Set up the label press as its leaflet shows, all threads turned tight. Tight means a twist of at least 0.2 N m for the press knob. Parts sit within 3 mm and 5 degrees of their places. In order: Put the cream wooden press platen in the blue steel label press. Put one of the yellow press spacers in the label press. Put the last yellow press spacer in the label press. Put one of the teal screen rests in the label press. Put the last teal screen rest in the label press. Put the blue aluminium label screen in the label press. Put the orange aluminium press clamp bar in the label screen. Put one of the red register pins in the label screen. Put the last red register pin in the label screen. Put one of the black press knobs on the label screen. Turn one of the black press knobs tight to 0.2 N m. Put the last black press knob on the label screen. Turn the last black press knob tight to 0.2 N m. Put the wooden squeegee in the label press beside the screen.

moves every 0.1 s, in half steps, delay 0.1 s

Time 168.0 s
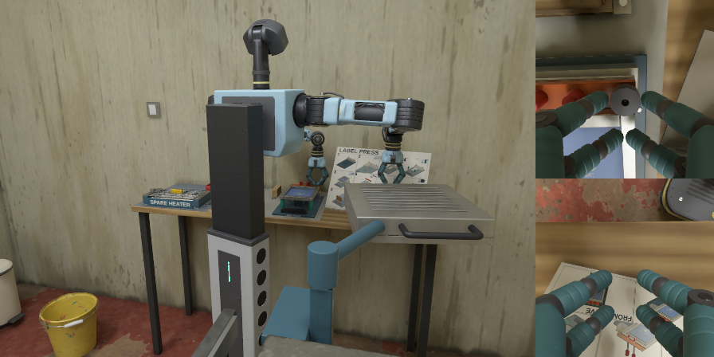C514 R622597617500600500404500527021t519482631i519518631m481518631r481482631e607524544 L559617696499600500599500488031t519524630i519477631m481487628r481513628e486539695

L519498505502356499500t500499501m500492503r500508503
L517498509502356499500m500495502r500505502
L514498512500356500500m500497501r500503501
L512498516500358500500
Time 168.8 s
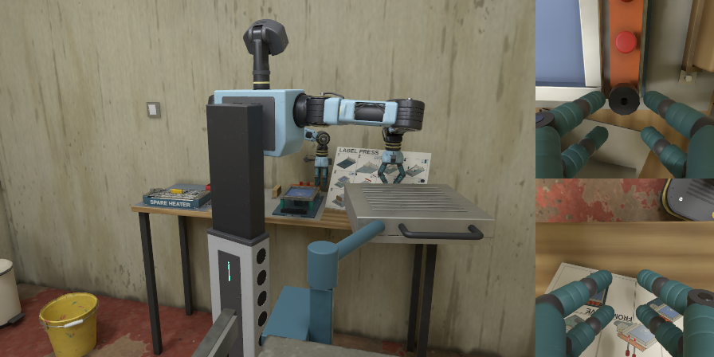C514 R623597617500600500404500527021t519482631i519518631m481518631r481482631e607524544 L564617700499600500516500599032t519524631i519475631m481476631r481524631e491541691

L489498521502356499500
L485498518500358500500
L481498516500358500500
L478498513500364500500
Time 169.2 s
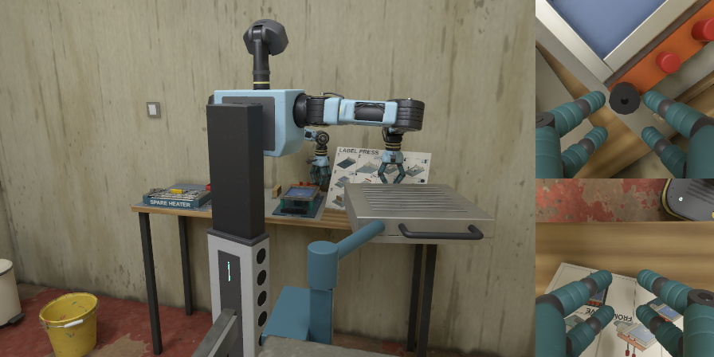C514 R622597617500600500404500527021t519482631i519518631m481518631r481482631e607524544 L563617704500600500439500579032t519524631i519475631m481476631r481524631e490542691

L482500508500402500500
L489500504500446500500
hold
L496498498
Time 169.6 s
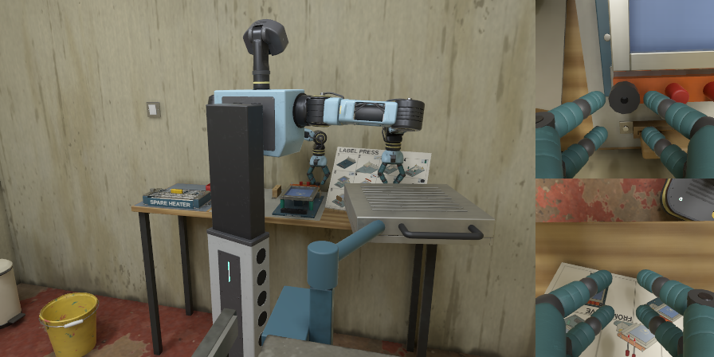C514 R622597617500600500404500527021t519482631i519518631m481518631r481482631e607524544 L561617705500600500404500529032t519524631i519475631m481476631r481524631e488542693

hold
hold
hold
L497498499499502498500t500494500i500511500m500510500r500490500
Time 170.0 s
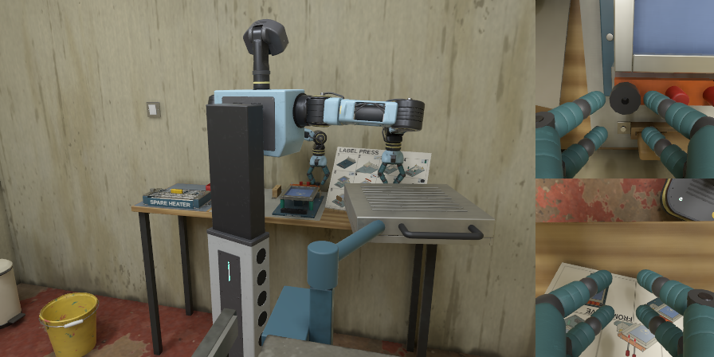C514 R623597617500600500404500527021t519482631i519518631m481518631r481482631e607524544 L561617705499600500404499527032t519524631i519475631m481476631r481524631e488542693

L497498499499504498500
L497498499500508500500t500494500i500506500m500505500r500495500
L499498498500520500500t500498500i500501500m500502500r500498500
L504500495500556500500t500483493i500524489m500521490r500478490
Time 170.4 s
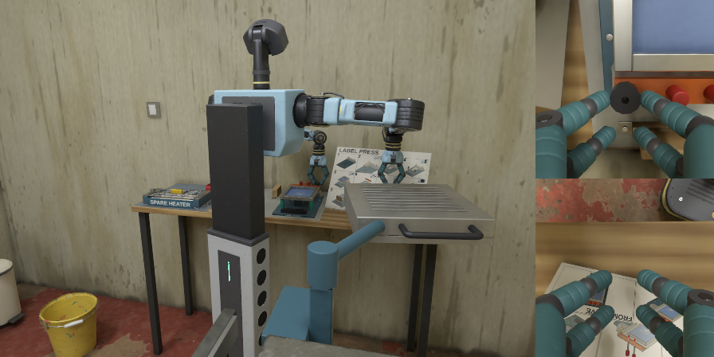C514 R623597617500600500404500527021t519482631i519518631m481518631r481482631e607524544 L561617705500600500405500532024t519520632i519480632m481484631r481517631e488542693

L511500491500596500500t500470483i500543472m500539473r500460473
L512500486502624499500t499466478i500548461m500542465r500458464
L512498481502636499500t499470482i500545466m500531475r500469474
L508498479500642500500t499472483i500544468m500529477r500471476
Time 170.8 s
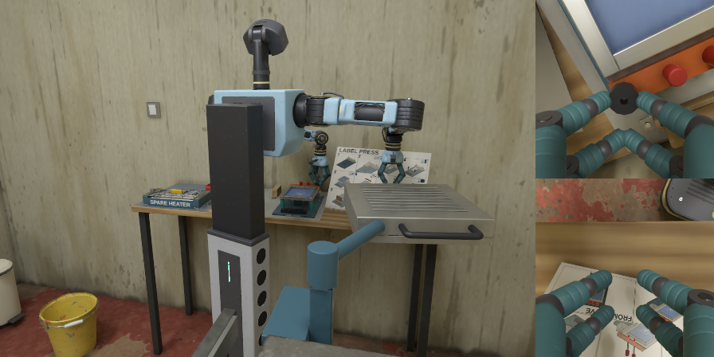C514 R622597617500600500404500527021t519482631i519518631m481518631r481482631e607524544 L563617704500600500432500574018t519516630i519482631m481495626r481504626e489542692

L505496476500642500500t500472484i500544469r500471477
L500496477500642500500i500544468
L496496477500642500500t501470483i500545466m500531475r500470475
L490498478500642500500
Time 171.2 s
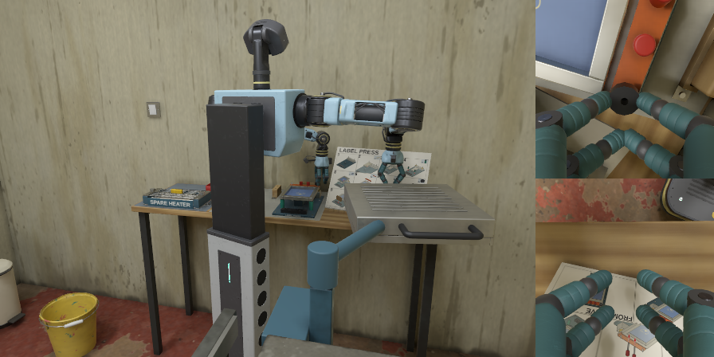C514 R623597617500600500404500527021t519482631i519518631m481518631r481482631e607524544 L564618700500600500507500600018t518516630i519482631m481495626r481505626e491541691

L485498479500644500500
L481498483500644500500
L477498485500642500500
L474498492500642500500
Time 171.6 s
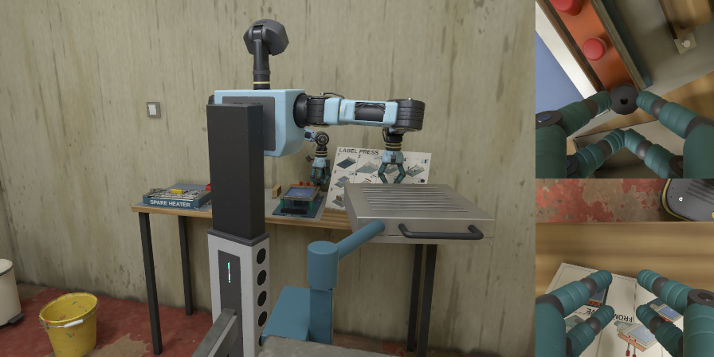C514 R623597617500600500404500527021t519482631i519518631m481518631r481482631e607524544 L563618697500600500578500563018t520516630i519482631m481495626r481505626e489541693

L474498495500642500500
L472496500500642500500
L473496505500642500500
L476498510500642500500
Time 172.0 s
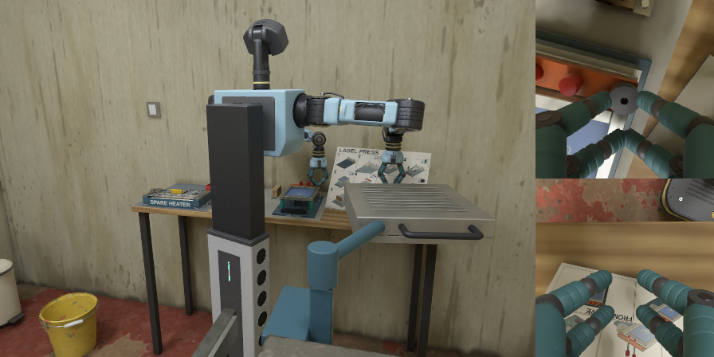C514 R623597617500600500404500527021t519482631i519518631m481518631r481482631e607524544 L559618696500600500599500487018t520516630i519482631m481495626r481505626e486540695

L478498513500636500500
L484498512500598500500
hold
hold
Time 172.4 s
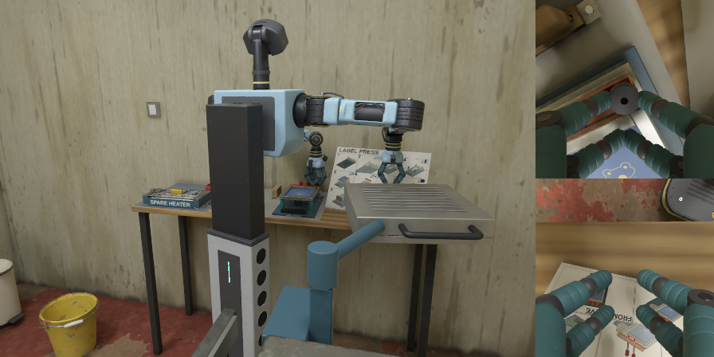C514 R622597617500600500404500527021t519482631i519518631m481518631r481482631e607524544 L556618697499600500568500427018t520517630i519482631m481495626r481505626e483538697

hold
hold
hold
L498496501501494497500t499484493i500527486m500517489r500483489
L500496500501482497500t500499500i500499500m500499500r500499500
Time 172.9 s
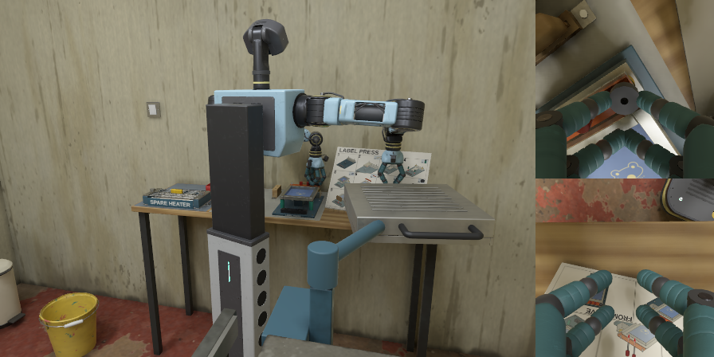C514 R622597617500600500404500527021t519482631i519518631m481518631r481482631e607524544 L556618697499600500564501423018t520517630i519482631m481495626r481505626e483538698

L505498497499444498500t500502500i500498500m500498500r500502500
L509498492500404500500t500503500i500496500m500496500r500504500
L515498491500372500500t500505500i500495500m500491502r500511502
L517500493500360500500t500506500i500494500m500488503r500513503
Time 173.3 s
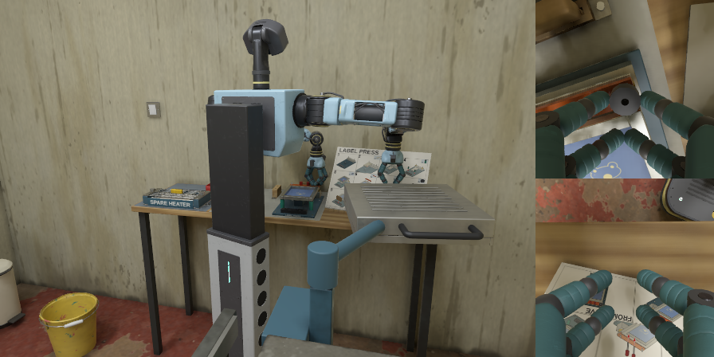C514 R622597617500600500404500527021t519482631i519518631m481518631r481482631e607524544 L557617697500600500586500450026t519521630i519479631m481491627r481508627e484539697

L519498496500358500500i500498500m500488503r500513503e525502483
L519498500500358500500t499501500m500491502r500509502
L519498505502356499500m500494502
L518498510502356499500r500503501
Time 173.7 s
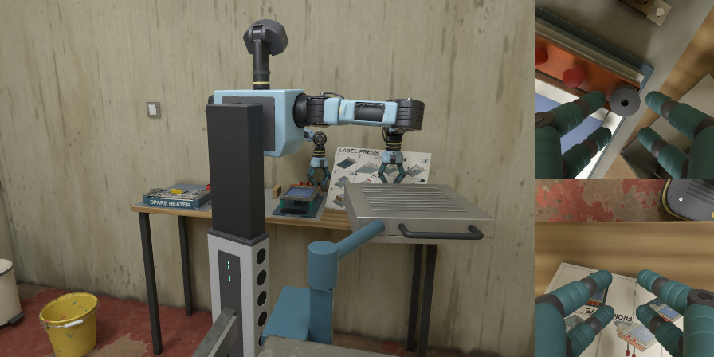C514 R622597617500600500404500527021t519482631i519518631m481518631r481482631e607524544 L561617696500600500596501528034t519525630i519475631m481479630r481521630e487539695

L514498512500356500500r500502501
L510498517500358500500m500499500
L507500519500358500500m500499500
L503500521502358499500t500500501
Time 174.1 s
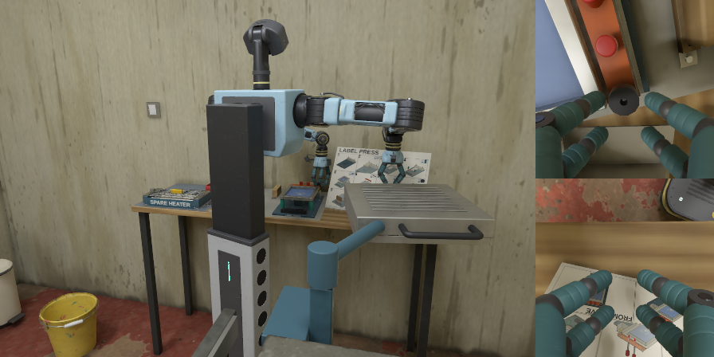C514 R623597617500600500404500527021t519482631i519518631m481518631r481482631e607524544 L564617699500600500545501589033t518525630i519476631m481476631r481524631e490540692

L499500522502356499500
L493498520500356500500
L488498519500356500500
L485498518500356500500
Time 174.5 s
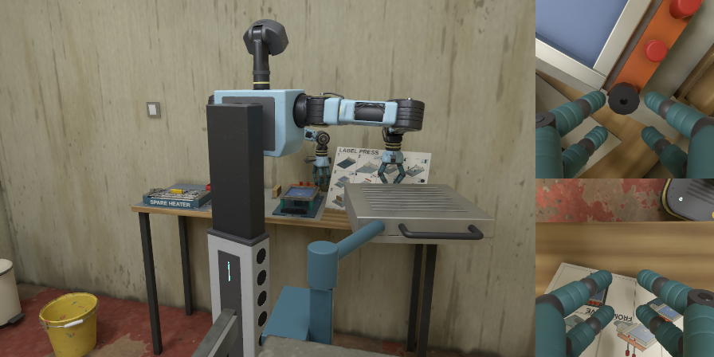C514 R622597617500600500404500527021t519482631i519518631m481518631r481482631e607524544 L564617702500600500465500594033t518525631i519476631m481476631r481524631e491541691

L481498516500358500500
L479498512500364500500
L482498508500402500500
hold
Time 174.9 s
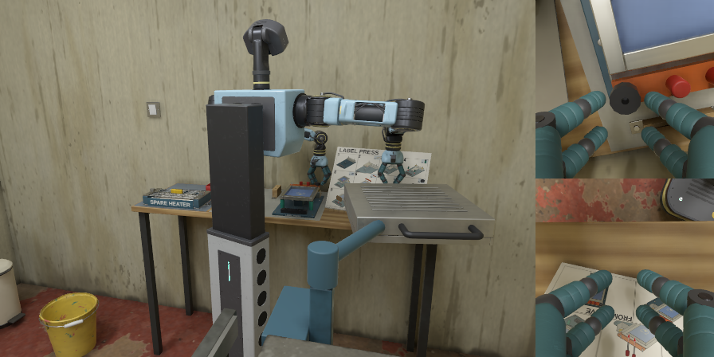C514 R622597617500600500404500527021t519482631i519518631m481518631r481482631e607524544 L562617705500600500409500541033t518525631i519476631m481476631r481524631e489541693

hold
hold
hold
hold
Lt500494500i500510500m500510500r500495500
